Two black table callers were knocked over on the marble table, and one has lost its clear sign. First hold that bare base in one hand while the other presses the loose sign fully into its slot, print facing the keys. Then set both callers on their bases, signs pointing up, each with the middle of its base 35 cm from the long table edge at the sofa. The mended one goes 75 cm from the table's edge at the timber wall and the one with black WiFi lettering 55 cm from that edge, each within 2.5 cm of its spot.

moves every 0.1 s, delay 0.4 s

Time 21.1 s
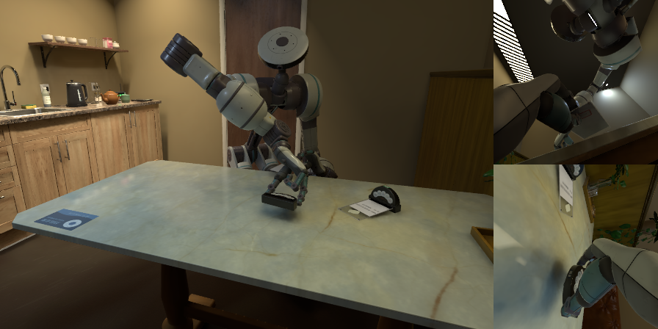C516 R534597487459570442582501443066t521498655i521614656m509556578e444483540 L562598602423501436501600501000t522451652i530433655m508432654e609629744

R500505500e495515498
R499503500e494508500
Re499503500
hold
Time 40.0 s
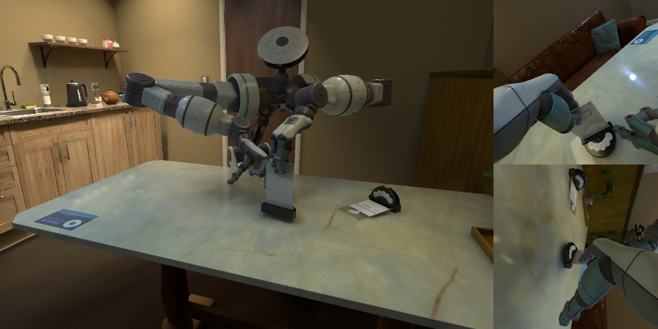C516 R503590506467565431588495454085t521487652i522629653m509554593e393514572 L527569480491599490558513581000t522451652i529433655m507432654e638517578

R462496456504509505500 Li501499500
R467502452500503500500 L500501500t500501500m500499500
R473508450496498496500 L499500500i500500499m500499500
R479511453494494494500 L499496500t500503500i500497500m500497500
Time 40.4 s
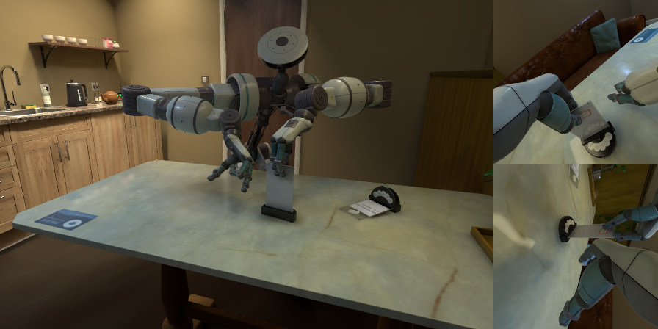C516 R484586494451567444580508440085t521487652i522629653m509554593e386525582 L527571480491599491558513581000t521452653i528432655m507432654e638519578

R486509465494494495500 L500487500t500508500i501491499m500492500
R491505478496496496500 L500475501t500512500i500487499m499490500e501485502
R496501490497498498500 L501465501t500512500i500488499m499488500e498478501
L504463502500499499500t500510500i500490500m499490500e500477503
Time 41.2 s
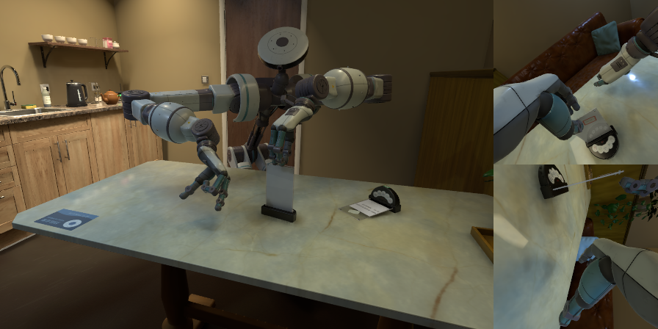C516 R468589465457567440581500442085t521487652i522629653m509554593e384530584 L528560480491599491558512581028t521466653i529417654m506418654e638514578

L541508513501487488500
L541508513501486487500
L540510511501486487500e504481508
L538512509501486486500e500482506
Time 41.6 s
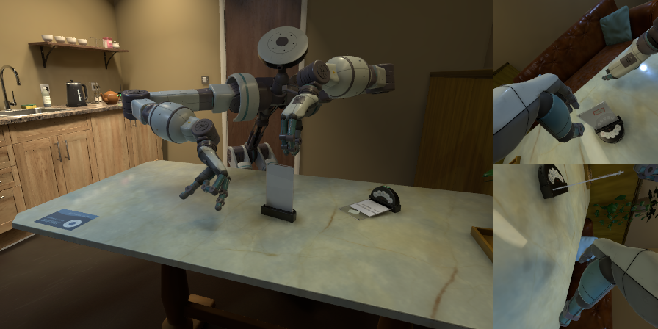C516 R468589465457567439581500442085t521487652i522629653m509554593e384529584 L539555483503599490548507587036t521470653i529414655m506414655e641504582

L536513507501486486500e495485502
L533515506501486487500e493488500
L533515504501486487500e490489498
L533517504502485487500
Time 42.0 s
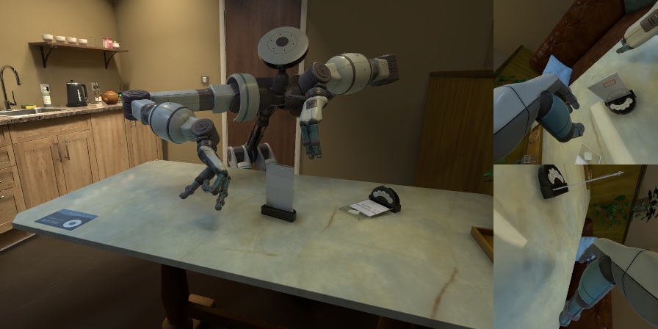C516 R469589465457567439581500442085t521487652i522629653m509554593e384530585 L557559488522597494530499595036t521470653i529414655m506414655e645495587

L533517503501485487500
L533520504501486487500
L534522503501486487500e489503493
L535524502501486487500e486504491
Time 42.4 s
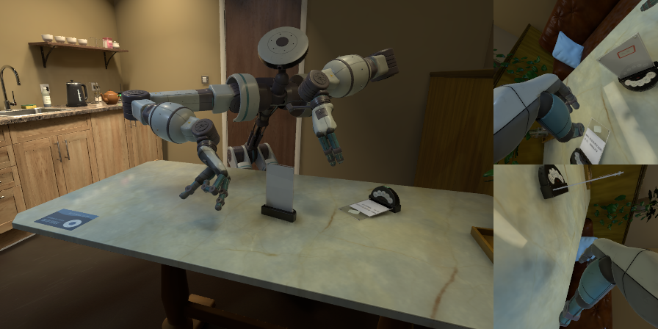C516 R469589465457567439581500442085t521487652i522629653m509554593e384530585 L573565491541591501509495599036t521470653i529414655m506414655e644490587

L535526501501486487500e486508490
L535526501501485488500e487513489
L534526502501486489500e489514490
L531523501500488489500e489513491
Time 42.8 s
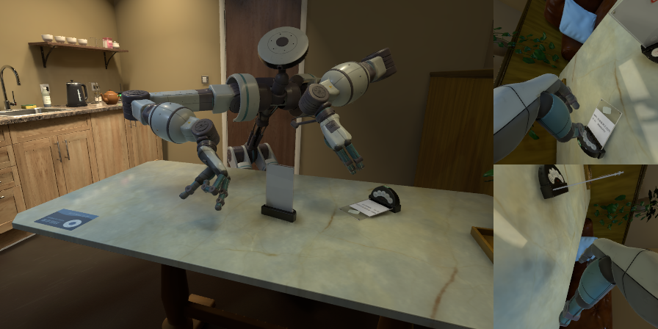C516 R469589465457567439581500442085t521487652i522629653m509554593e384530585 L588573493555583512486494599036t521470653i529414655m506414655e640490585

L523518501500491492500e491512492
L513511501500494495500
L506505500
hold
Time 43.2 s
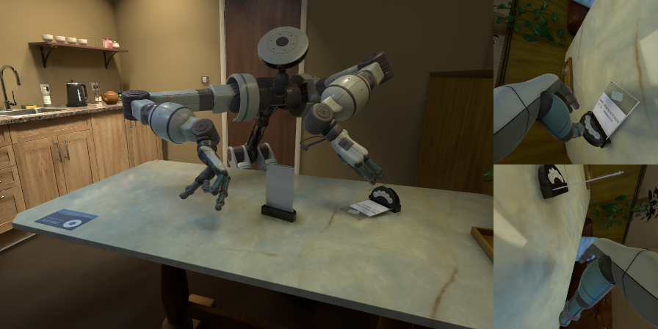C516 R469589465457567439581500442085t521487652i522629653m509554593e384530585 L604583494564573526465497594036t521470653i529414655m506414655e635494581

hold
hold
hold
hold
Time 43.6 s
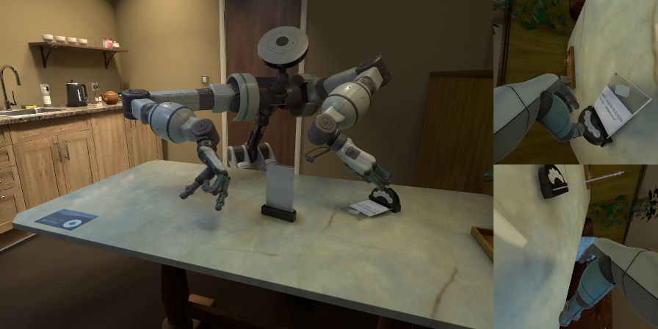C516 R468589465457567439581500442085t521487652i522629653m509554593e384529584 L609587495566569530458500591036t521470653i529414655m506414655e633498579

R501500499 L501500500
L501501500
hold
hold
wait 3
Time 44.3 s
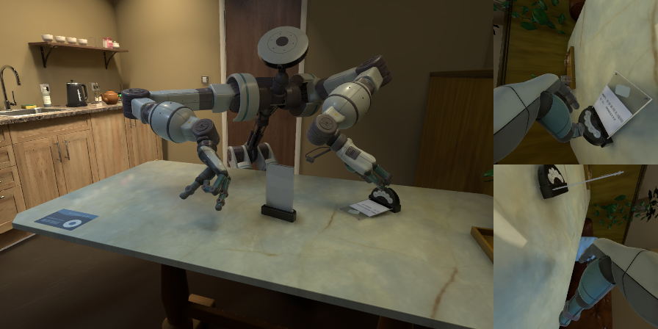C516 R469589465457567439581500442085t521487652i522629653m509554593e385528584 L609587495566569530459500591036t521470653i529414655m506414655e633498579

Lt500501501
Lt500505501i500494501m500505497
Lt500518503i497480503m500520483
Lt500531501i494467500m501528463
Lt501533499i493468497m502524452
Lt501528496i495476495m502512458
Lm501504475
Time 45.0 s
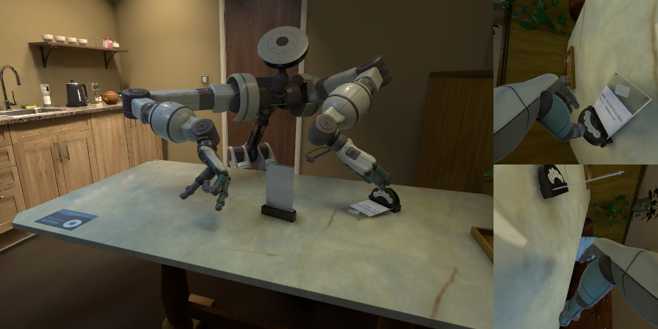C516 R469589465457567439581500442085t521487652i522629653m509554593e385528584 L609587495566569530459500591039t521472654i529411656m506416653e633498579

hold
Lm500501496
hold
hold
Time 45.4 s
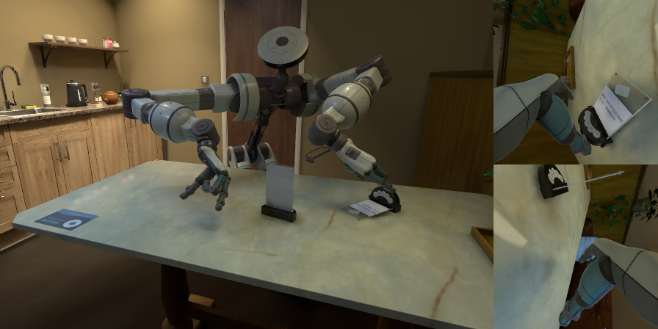C516 R469589465457567439581500442085t521487652i522629653m509554593e385528584 L609587495566569530459500591079t522509653i522374654m508445600e633498579

hold
hold
hold
hold
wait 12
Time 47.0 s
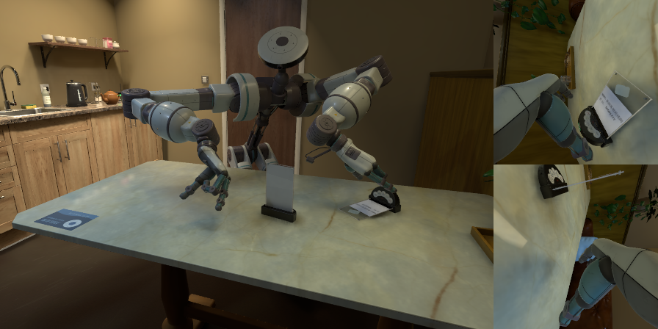C516 R469589465457567439581500442085t521487652i522629653m509554593e385528584 L609587495566569530459500591085t522514652i522371653m508446593e633498579

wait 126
L503503501
L507508504
L514515507
L518520509500500499500
L519521510e517515505
L517519509t499492502i499508502e520520506
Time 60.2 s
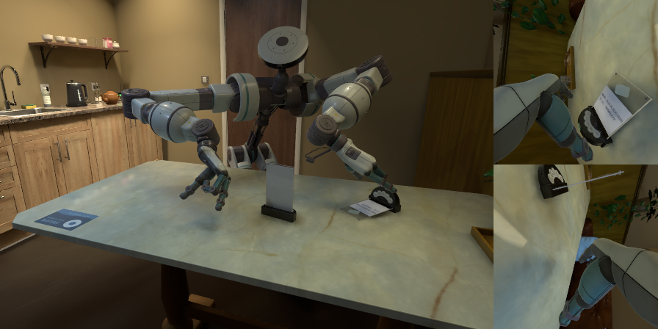C516 R469589465457567439581500442085t521487652i522629653m509554593e385528584 L610587495566569530459500591085t522514652i522371653m508446593e633498579

L513515507t499489502i499512502e516516505
L510511505t500490501
L506505503t500494500i500506500
R499500500 L503502501t500496500i500501500
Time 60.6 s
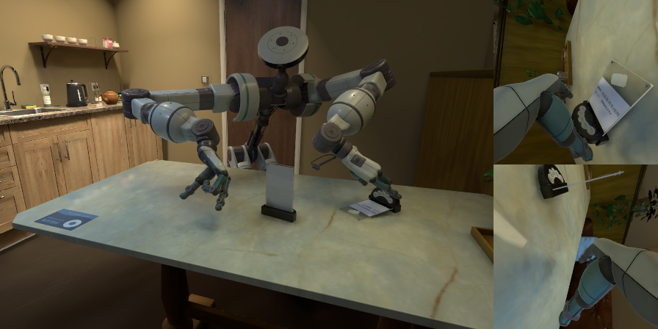C516 R469589465457567439581500442085t521487652i522629653m509554593e385529584 L616595498567568530459500591085t522514652i522371653m508446593e639503581

Lt500495500i500499500
Lt500499500i500501500
Lt501483501i501518501m500500498
Lt502467500i503536500m500501496
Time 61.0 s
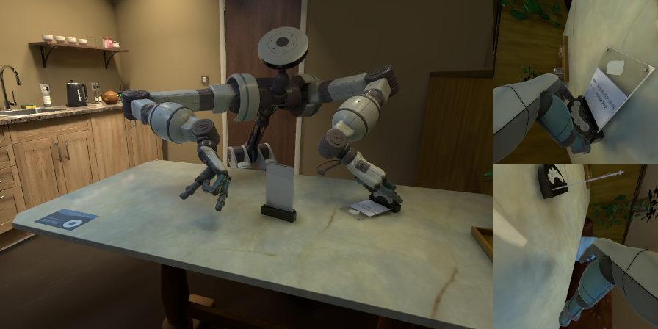C516 R469589465457567439581500442085t521487652i522629653m509554593e385530584 L621599500567568530459500591068t521503653i521382655m508446593e644507583

Lt503453496i505548496
L500501501m500500496
Lt503453495i505547495m501500496
Li504547495m501500496
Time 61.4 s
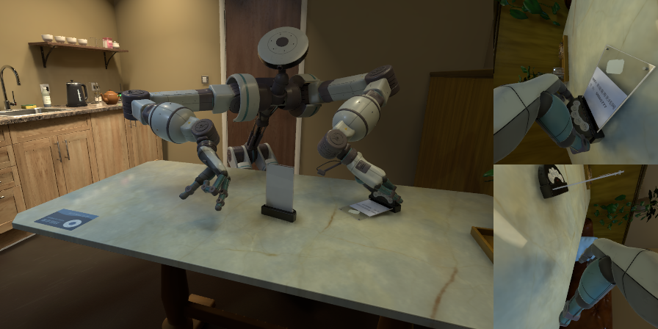C516 R469589465457567439581500442085t521487652i522629653m509554593e384530584 L621600500567568530459500591065t521500653i521384654m508446592e644508583

Lm500500496
Lm500500496
hold
Lm500500496
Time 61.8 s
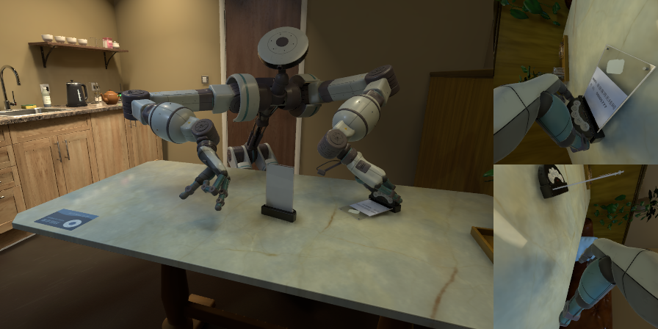C516 R468589465457567439581500442085t521487652i522629653m509554593e384530584 L621599501567568530458501591062t521498653i522385655m509446587e644507583

L501501500
hold
Lm500499498
hold
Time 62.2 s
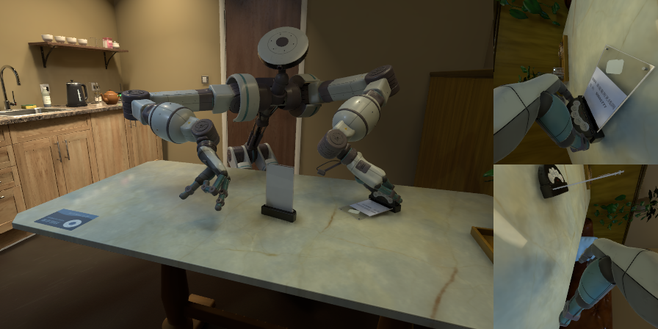C516 R468589465457567439581500442085t521487652i522629653m509554593e384530584 L621600501567568530458500591062t521498653i520385654m509446583e644508583

hold
L500497500500500501500
L500491500499500503500
L501483500498501505500
L500477499497501508500
L497477497496501511500
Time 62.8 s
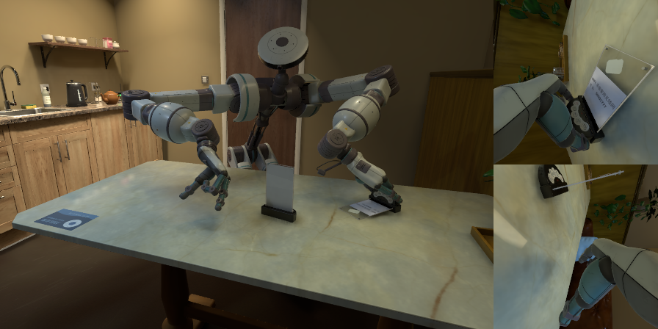C516 R468589465457567439581500442085t521487652i522629653m509554593e384530584 L621600501567568530459500591063t521498653i520385654m509445579e644508583

R501500500 L492482494496501514500e517494513
L490490490495502516500e516497512
L488496488495502517500
L486499488494502518500
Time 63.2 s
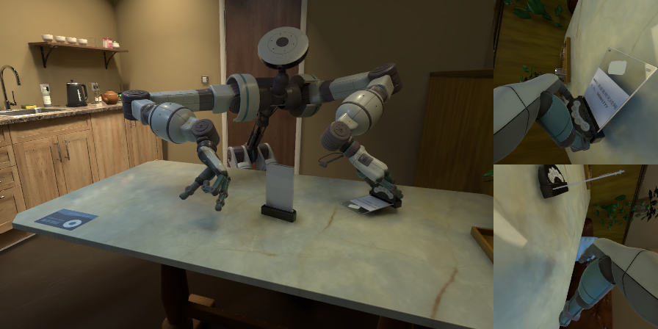C516 R468589465457567439581500442085t521487652i522629653m509554593e384530584 L621594500562573528459499591063t522498653i520385654m509445579e649505586

L485500487494502518500
L486501487494502518500
L487500487494502518500
L486501487494502519500e515515510
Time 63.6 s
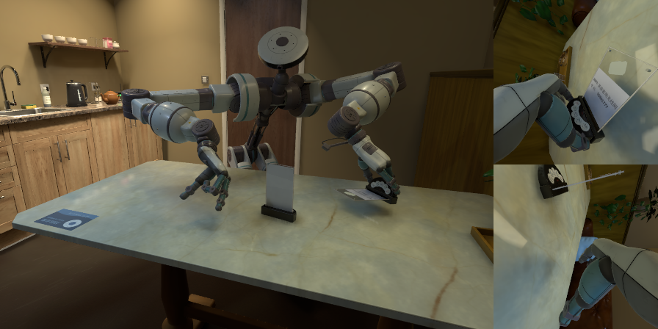C516 R469589465457567439581500442085t521487652i522629653m509554593e385529584 L616590496545587522462496593063t522498653i520385654m509445579e656504591

L486501487494502519500e514515510
L485502487494502519500
L486502487494502518500t501454495m500499500
L487503487493502518500
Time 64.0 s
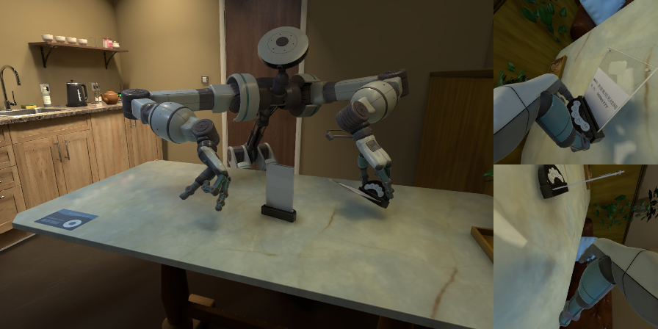C516 R469589465457567439581500442085t521487652i522629653m509554593e385529584 L608590490521597513466495594063t522498653i520385654m509445579e662510595

L486502487493502519500
L486503487494502519500e509524508
L486503487494502519500e506523505
L486504487494502518500e505526505
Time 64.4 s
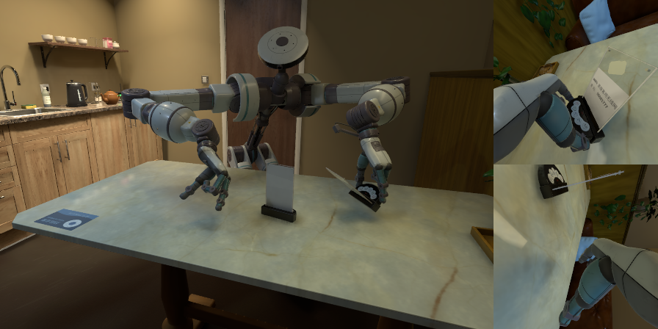C516 R469589465457567439581500442085t521487652i522629653m509554593e385528584 L601591485495600505471493595063t521498653i520385654m509445579e667518598

L486504487494502518500e504528505
L485504487494502519500e501529503
L486504487494502519500e500530504
L486506487493502518500e498532503
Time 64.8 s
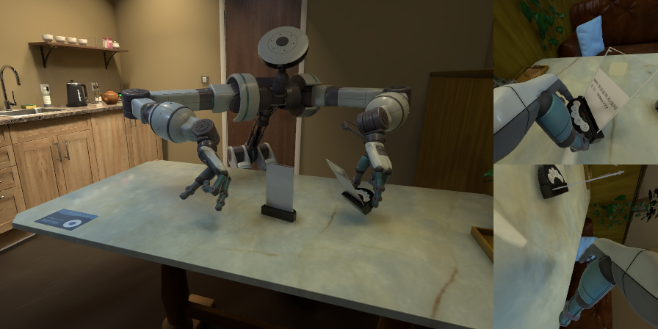C516 R469589465457567439581500442085t521487652i522629653m509554593e385529584 L594591479469595498475494597063t520498653i520385654m509444579e671527601

L487509488494502517500e496533502
L490515491495501515500e496531503
L494520494496501512500
L497524498497501508500
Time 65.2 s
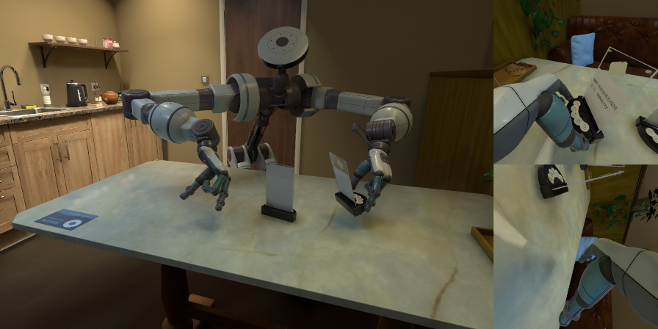C516 R469589465457567439581500442085t521487652i522629653m509554593e385529584 L586592473446584492480496598063t520498653i520385654m509444579e671539602

L499524500498500505500
L500519500499500503500
L500514500
L500508500499500501500
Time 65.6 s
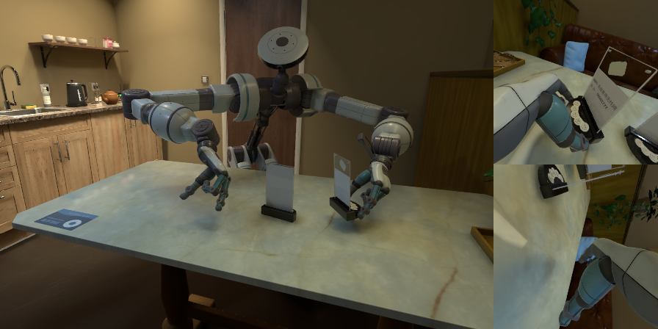C516 R469589465457567439581500442085t521487652i522629653m509554593e385529584 L581597468429570488483499598063t520498653i520385654m509444579e669552603

L500504500
hold
hold
hold
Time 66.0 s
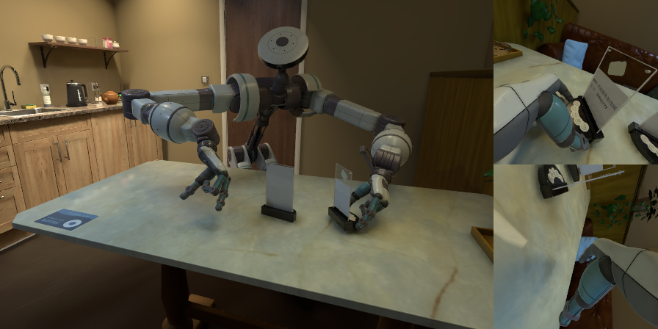C516 R469589465457567439581500442085t521487652i522629653m509554593e385529584 L581606468426566488483499599063t520498653i520385654m509444579e668559604

hold
hold
Lt504454495
hold
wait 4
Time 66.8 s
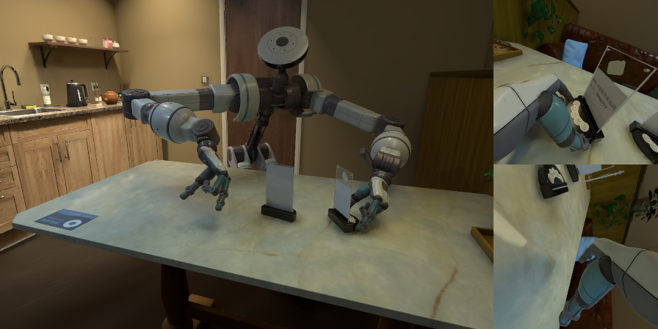C516 R469589465457567439581500442085t521487652i522629653m509554593e385529584 L581607468425565487483500599063t520498653i520385654m509444579e667561605

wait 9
L500501501
Lt502465498i504536499
L500502500t500488501i501512501
Lt499500500i500499500
Lt499500500
Lt499500500i500499500
L501500500t499500500
L503497501t500502500i500498500
L509492502t500507500i500493500m500501504
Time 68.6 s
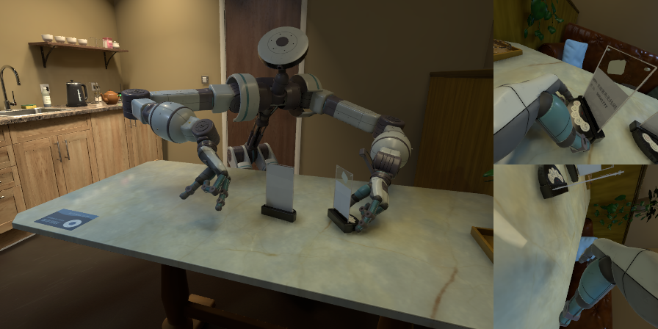C516 R469589465457567439581500442085t521487652i522629653m509554593e385529584 L581607468425565487483500599066t521500653i520383654m509444579e667561605

L516485503t501509499i501490499m500500507e510490506
L524477504t501510499i501491499m500500507
L529470505t501507499m500500508
L530464506m500501506
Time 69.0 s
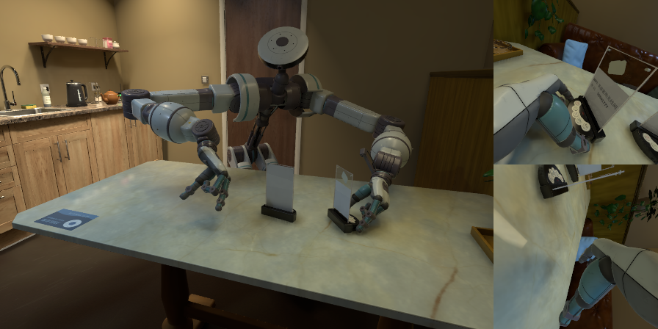C516 R469589465457567439581500442085t521487652i522629653m509554593e385529584 L582606469425565487483500599069t520502653i520381654m509444579e668561605

L529459505m500501506e515481511
L527459505
L523462504
L517473503
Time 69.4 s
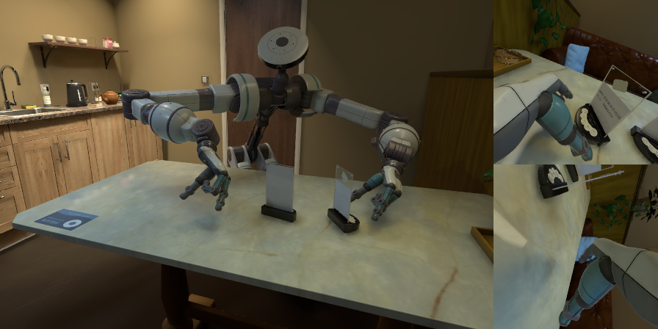C516 R469589465457567439581500442085t521487652i522629653m509554593e385529584 L593596470426565487483500599085t521514652i521372653m509445588e673556609

L510482501
R499500500 L505493501
hold
R500500500
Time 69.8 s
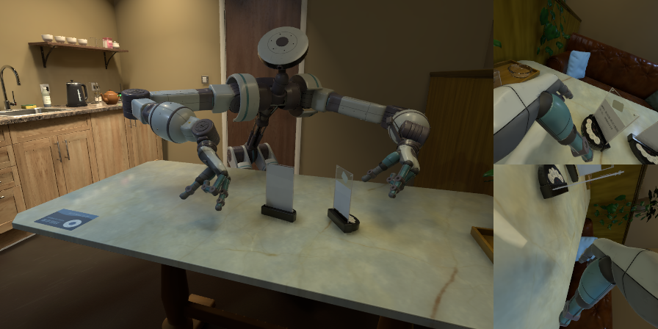C516 R469589465457567439581500442085t521487652i522629653m509554593e385529584 L603579472426565487483500599085t522514652i521372653m509446593e679549614

hold
hold
L500500500
hold
